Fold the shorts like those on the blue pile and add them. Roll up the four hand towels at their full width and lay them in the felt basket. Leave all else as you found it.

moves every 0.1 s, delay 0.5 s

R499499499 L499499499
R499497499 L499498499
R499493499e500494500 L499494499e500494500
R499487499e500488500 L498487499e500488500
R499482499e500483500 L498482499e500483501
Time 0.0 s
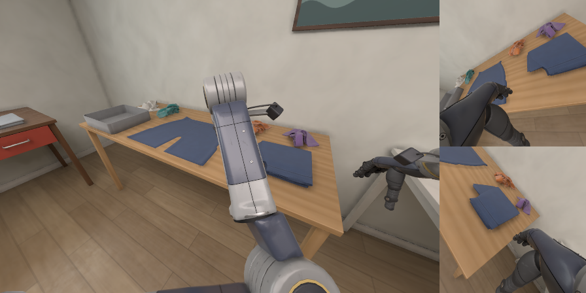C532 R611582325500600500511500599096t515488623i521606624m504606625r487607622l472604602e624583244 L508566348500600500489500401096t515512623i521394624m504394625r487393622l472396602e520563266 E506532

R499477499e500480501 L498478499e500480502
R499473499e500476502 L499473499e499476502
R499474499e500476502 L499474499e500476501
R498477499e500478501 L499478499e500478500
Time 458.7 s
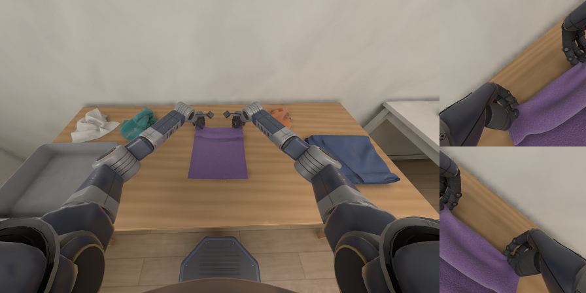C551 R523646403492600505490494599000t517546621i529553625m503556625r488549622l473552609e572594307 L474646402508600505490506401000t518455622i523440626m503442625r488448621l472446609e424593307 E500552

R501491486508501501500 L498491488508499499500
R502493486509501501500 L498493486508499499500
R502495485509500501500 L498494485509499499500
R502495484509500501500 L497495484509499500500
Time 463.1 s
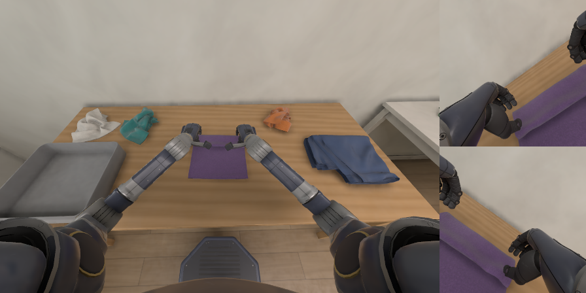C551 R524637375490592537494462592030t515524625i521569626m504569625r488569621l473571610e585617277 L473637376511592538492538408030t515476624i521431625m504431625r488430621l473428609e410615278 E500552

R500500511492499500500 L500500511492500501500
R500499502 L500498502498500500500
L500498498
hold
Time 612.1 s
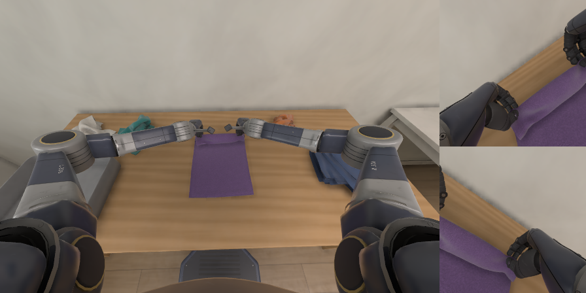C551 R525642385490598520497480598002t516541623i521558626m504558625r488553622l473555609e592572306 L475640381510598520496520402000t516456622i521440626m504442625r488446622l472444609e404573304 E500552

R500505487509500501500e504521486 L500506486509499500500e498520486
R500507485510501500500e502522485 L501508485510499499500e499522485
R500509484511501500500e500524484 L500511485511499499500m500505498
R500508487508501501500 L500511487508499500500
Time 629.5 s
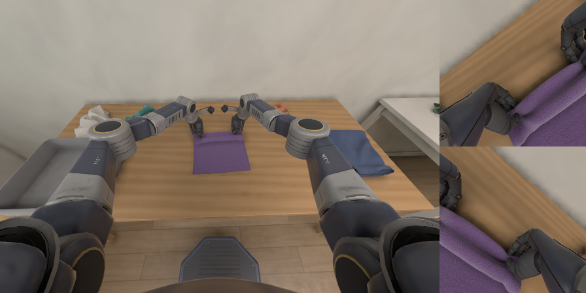C551 R521651395496594467485532594003t516541622i521558624m504560624r487558622l472560609e558574317 L473651390510594468499468405010t516464623i521440625m504438625r487442622l472440609e428574315 E500552

R501497497503500500500t500509497 L500497497503500501500
R502493495508501501500i500494498m500497499r500499500l500499500e530491498 L500493495508499501500t501488496
R503491493511501501500 L500491494511499500500
R502490492511501502500t501510497i500493498 L500490493512499500500
R501489491511501502500r500499500l500499500 L500489492511499500500i499508498l500501500e483490495
R501488490511501501500m500497500 L500489490510499500500t500488496e484489495
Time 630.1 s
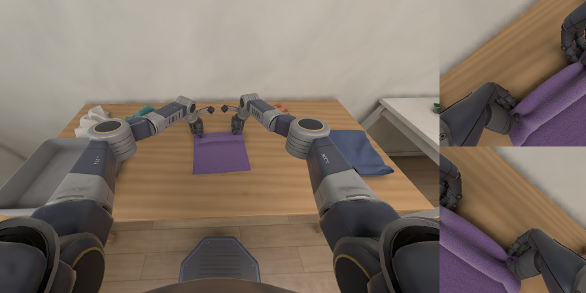C551 R521651395496594467485532594003t516541622i521558624m504559624r487556622l472558609e558574317 L473651390509594468499468405009t516464623i521440625m504439625r487444622l472442609e428574315 E500552

R501489489510501501500t500510496r500499500l500499500 L500489489510499500500m500504499e486492495
R502490488510501502500i500491497m500496499r500498500l500499500 L500490489510499500500i499509497r500501500e486493494
R502491487510501502500t500510496l500498500 L501491488510499500500e488497494
R502493485510501501500 L501493486511499501500t501488496i500510497l500501500e488501493
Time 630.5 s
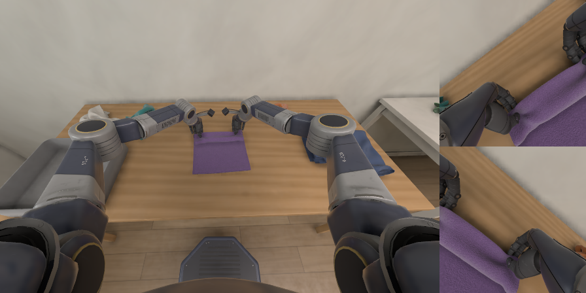C551 R521647393494598481486518597002t516541622i521558625m504559624r487556622l472558609e572570315 L473647389509598482501482402008t516463623i521440625m504439625r487444622l472442609e419571313 E500552

R501493485511501501500t500510496i499491497 L500493485511499501500i500510497m501504498e489503493
R501494485511501502500 L500494485511499500500e489507492
R501496485511501502500 L501496485511499500500m500505498r500501500e490509492
R502498485510501501500 L502498485511499500500
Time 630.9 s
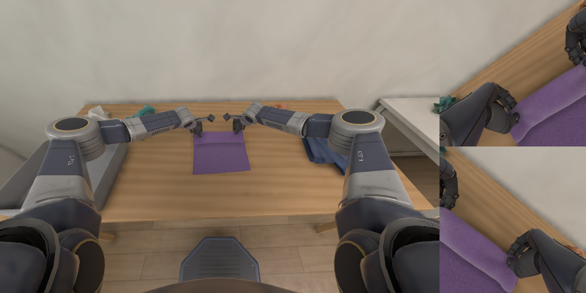C551 R522643389492600497487502599001t516542622i521559625m504558625r487555622l472557609e582564312 L473643385509600498502498400008t516462623i521440625m504439625r487444622l472443609e412567310 E500552

R502499485510501501500 L501499486510499501500
R501500485510501501500 L501500486510499501500t500488496
R501502486510501501500 L500501486510499500500
R502503486510501501500 L501503486509499500500i499511496
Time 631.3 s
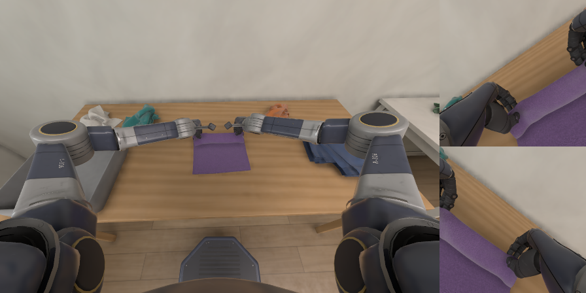C551 R522640384490599513488485598001t516542622i521559625m503558625r487553622l472555609e590564308 L473640380508599515504515401007t516462623i521440626m504439625r487445622l472444609e406568307 E500552

R502504486509500501500 L501505487509499501500
R502505487509500501500 L501505487509499501500m501505498
R501507485510501501500e504527481 L501506485510499500500e500517492
R501510482511501502500e503530478 L501509483511499500500e501519491
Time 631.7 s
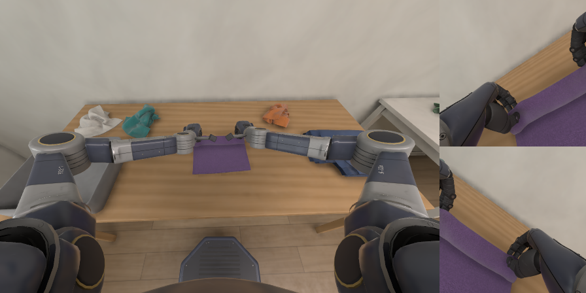C551 R522640378488595529491470595000t516543622i521559625m503558625r487553622l472555609e597573302 L474640375507595531505530405007t516462623i521440626m503440625r487445622l472444609e402574303 E500552

R501510484509501501500 L501510485509500500500
R501508488505500501500 L501509489505500500500
R500505494 L500505494
R500502498 L500502497
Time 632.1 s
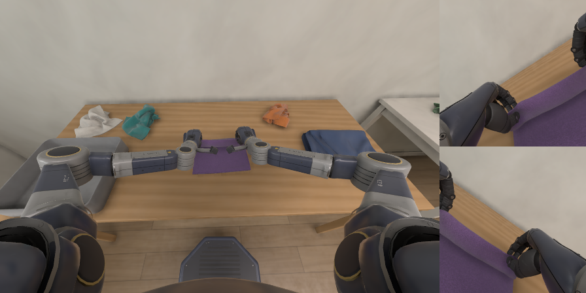C551 R523641373487590542492457590000t516543622i521559625m503558625r487553622l472555609e600585294 L474641370506590544506543410007t516461623i521440626m504439625r487445622l472444609e401583299 E500552

hold
hold
R501499499504501500500 L499499499504500500500
R502499499507501500500m501497499 L498499499507499500500t500489496
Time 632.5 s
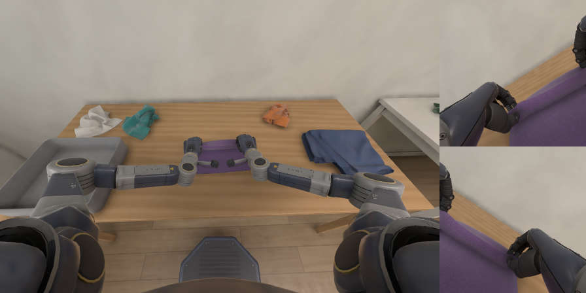C551 R523645368486584553494446584000t516543622i521559625m503558625r487553622l472555609e602595286 L475645365506584555507554416007t516461623i521440626m504439625r487445622l472444609e401590296 E500552

R502499499500500500500t500505498i499493497m501498499r500501500l500502500 L498499499500500500500t500491497i500510497m500504498
R502498499491499499500t499496501i500498499m500501500r500505500l500506500 L499498499491501500500t500492497i500509497
R500497499488499498500t499491502i500501500m500503500r500508500l500507500 L499497499488501500500t500495499i499507498m500503499r500499500l500499500e496484506
R500497499489499498500t499488502i500504500m500505500r500508499l500507500 L499498499489501500500t499502501i499501499m500500499r500495500l500494500
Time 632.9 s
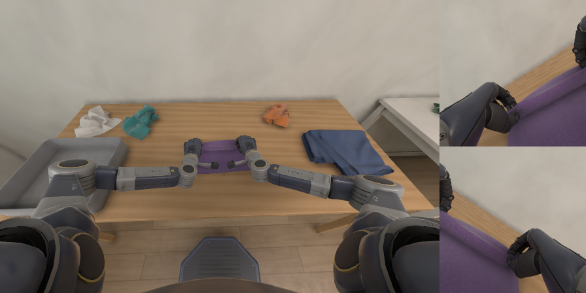C551 R523645367485584553494446584000t516543622i521559625m503558625r487553622l472555609e602596285 L475645364506584555507554416007t516461623i521440626m504439625r487445622l472444609e402590296 E500552

R500496499489499499500t499489502i500505501r500506500l500506500 L500496499489501500500t498507501i499497499m500498500r500492499l500493500
R499495498489499499500i500505500m500504500r500504500l500505500 L501495498489501499500t499507501i500496500m500497500r500492499l501493500
R500495499490499499500i500503500m500503500r500504500l500504500 L500494499490501499500t499508500i500495500m500495500r500493500l501493500
R500495499491499499500t500498500i500503500m500503501l500503500e498474515 L500494499491501500500t499506500i500496500
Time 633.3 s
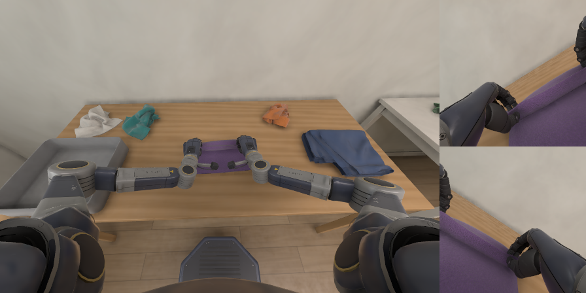C551 R524645367486584552494447584001t516542622i521559625m504558625r487555622l472557609e602596285 L474645364506584554507553416007t517461623i522440626m504439625r487445622l472444609e401590295 E500552

R500493501491499498500i500502500 L500493500490501500500t500503500m500498500l500496500e501480509
R499491502489499498500m500502500r500502500l501502500 L500491502489501500500m500499500r500498500e502477510
R499490503488499498500t500499500i500501500 L499490504489501500500e503478509
R499490503490499499500 L500491503490501499500l500499500e502480507
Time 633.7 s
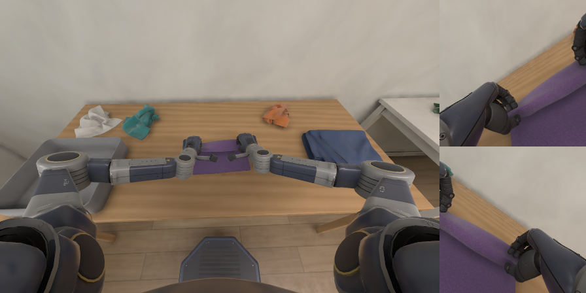C551 R524644366487592537491462592019t515529625i521563626m504563625r487563622l472565609e603586291 L474644363507592539506538408016t515468624i521438625m504438625r487438621l472437609e400584297 E500552

R500493501494500500500 L500494501493501499500e502488504
R500497499
hold
hold
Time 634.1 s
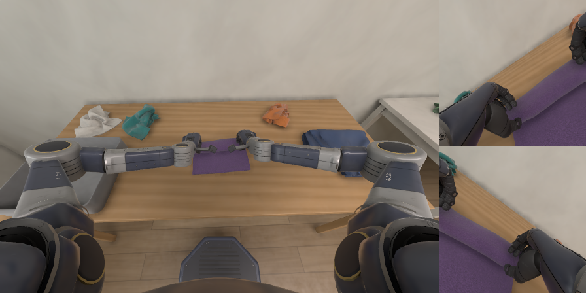C551 R524642366489597522489477597023t515528625i521566625m504566626r487566621l472568609e601573298 L474642363508597524505523403025t515473624i521434625m504434625r487434622l473432609e399575301 E500552

hold
hold
L500500498
hold
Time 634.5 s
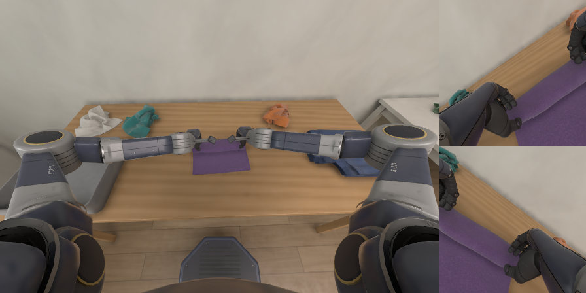C551 R524639367489599512489486598024t515527625i521567625m504567625r487567621l473569609e599565301 L474640364509599513503513401025t515473624i521434625m504434625r487433622l473431609e400570302 E500552

L500500499
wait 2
R499502509495499499500t500496500i500504500m500504500r500504500l500504500 L500502507495500500500t500504500i500495500m500495500r500496500l500495500
R498504519489499498500t500491500i500509500m500509500r500509500l500510500 L499504516490501500500t500509500i500490500m500490500r500491500l500491500
R497504524488499498500t500491500 L499504520488501500500t500509500i500491500m500491500
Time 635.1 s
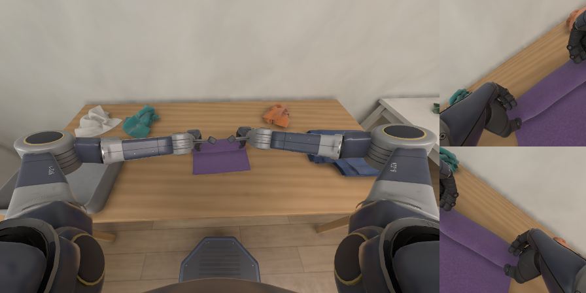C551 R524640367489599512489486598024t515527625i521567625m504567625r487567621l473569609e599566301 L474640364509599513504513401025t515473624i521434625m504434625r487433622l473431609e400570302 E500552

R496504524488499498500 L499504520488501500500
R497503523488499498500i500502500 L500503518488501500500
R497503520489499499500t500501500i500499500m500499500r500499500l500499500 L500504516489501499500t500499500i500501500m500501500r500501500l500501500e517498511
R498510511492499500500t500501500i500499500e480509509 L500510510492501499500t500499500l500501500e515503509
R499517503495500500500t500502500m500501500l500498500e486512506 L500516503495501500500t500498500i500502500m500502500e511509505
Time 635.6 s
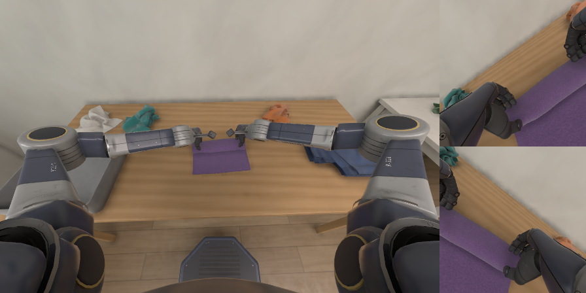C551 R524641372491600502488497599035t515522625i521572625m504572625r487573622l473575609e595562305 L474642368509600504503503400037t515478624i521427625m504427625r487427622l473425609e402569304 E500552

R500518499496500499500i500499500m500499500 L500517499496500500500t500495500m500501500r500505500l500505500e508510503
R500514498496499499500 L500514499496500500500t500499500m500501500r500501500l500501500
R500507499 L500508499
R500503499499500500500 L500503499499500500500
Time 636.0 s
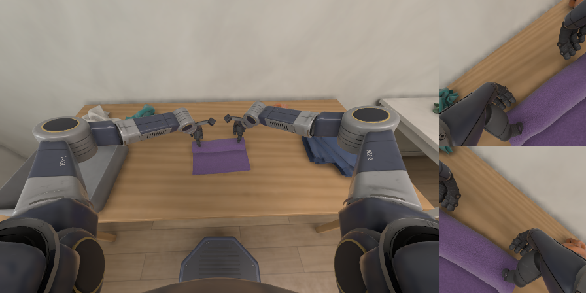C551 R522643381493599484486515598042t515518625i521575625m504575625r487576622l473578609e585561311 L474644375509599486501486401043t515482624i521424625m504424625r487424622l473423609e409566309 E500552

hold
hold
Rt500502500i500498500m500498500r500497500l500497500 Lt500498500i500502500m500502500r500502500l500502500
R500501500t500504499m500499500r500494500l500494500 L500502499500500500500t500494499m500501500r500505500l500505500
